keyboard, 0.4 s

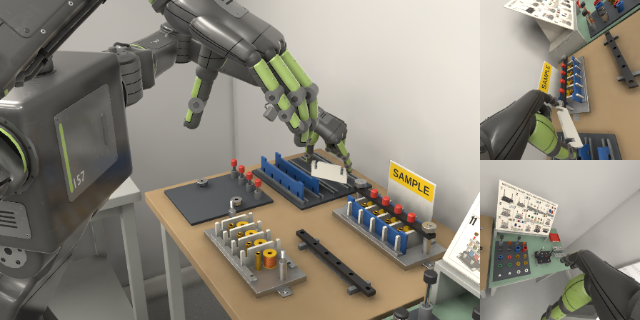R 1 208 525, 0 100 0, 96 0 -27, 96, tips 15 -12 123, 21 106 124, 4 106 125, -13 107 122, -28 104 102. L 192 576 1178, 13 98 16, -83 2 55, 60, tips 15 4 124, 15 -97 126, 6 -45 64, -10 -42 57, -22 -41 52. Base. Camera 1542, -1 43 90, 100 3 0

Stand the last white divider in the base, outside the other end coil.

L> a43 r4 s78 q16 l1 x15
